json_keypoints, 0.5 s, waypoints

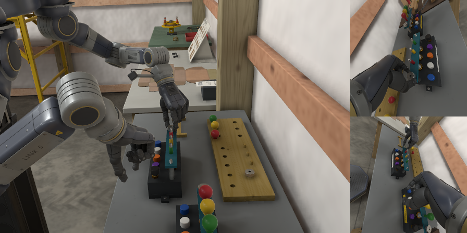R 365 -294 212, 0 0 -100, 46 89 0, 15, tips 15 25 124, 16 68 126, 6 43 74, -10 40 66, -22 39 60. L 446 73 126, 1 0 -100, -49 87 0, 9, tips 22 -30 123, 15 -65 125, 7 -43 65, -10 -41 58, -21 -41 53. Base. Camera 481 -848 598, -2 90 -43, 100 1 -4
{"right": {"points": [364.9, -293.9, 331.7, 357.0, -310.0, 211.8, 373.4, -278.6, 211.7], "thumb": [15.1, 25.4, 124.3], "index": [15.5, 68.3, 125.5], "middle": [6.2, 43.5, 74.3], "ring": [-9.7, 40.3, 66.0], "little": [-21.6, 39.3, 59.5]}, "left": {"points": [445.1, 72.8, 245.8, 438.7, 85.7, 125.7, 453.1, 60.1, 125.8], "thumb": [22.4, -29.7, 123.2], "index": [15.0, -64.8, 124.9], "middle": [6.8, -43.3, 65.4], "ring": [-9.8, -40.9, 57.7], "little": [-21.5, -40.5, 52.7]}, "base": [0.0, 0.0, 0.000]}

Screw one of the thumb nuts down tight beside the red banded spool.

{"right": {"points": [364.4, -294.0, 331.8, 356.6, -310.0, 211.8, 373.0, -278.8, 211.8], "thumb": [15.3, 25.2, 124.4], "index": [15.4, 67.6, 125.4], "middle": [6.1, 43.4, 73.6], "ring": [-9.8, 40.3, 65.8], "little": [-21.4, 39.5, 59.5]}, "left": {"points": [443.8, 71.6, 247.5, 435.2, 87.2, 127.5, 452.6, 55.9, 127.5], "thumb": [22.0, -25.2, 123.5], "index": [14.7, -69.8, 125.3], "middle": [6.8, -43.3, 65.3], "ring": [-9.9, -40.9, 57.6], "little": [-21.5, -39.9, 52.6]}, "base": [0.2, 0.0, 0.000]}
